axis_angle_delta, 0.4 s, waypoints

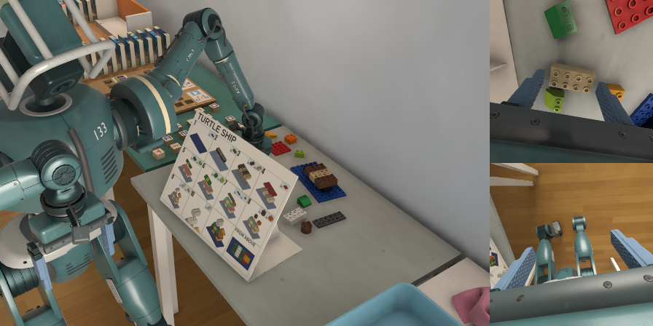R 330 -124 1112, 0 0 -100, 0 -100 0, 110. L 28 595 793, 0 0 -100, 23 97 0, 76. Base. Camera 1014 -389 1795, -59 57 -57, 69 72 1

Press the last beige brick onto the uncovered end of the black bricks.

right position: 0.0 0.0 0.0
left position: 0.0 0.0 -1.3; rotation: 0.63 -0.78 0.06 0.1
base: 0.0 0.0 0.0
